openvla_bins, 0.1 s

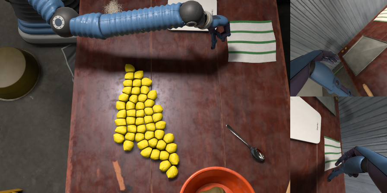R 292 -217 1296, 29 63 72, 81 -57 16, 21, tips 16 14 145, 15 65 142, 6 36 80, -9 31 71. L 124 -910 1340, 7 31 95, -100 2 7, 116, tips 15 27 139, 23 -111 142, 6 -111 142, -11 -111 137. Camera 2051, -7 -31 -95

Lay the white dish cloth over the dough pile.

143 131 134 124 127 124 33 128 129 128 128 126 127 128 128 125 128 129 126 128 128 128 128 128 128 255 128 128 128 128 128 128 128 128 128 128 128 128
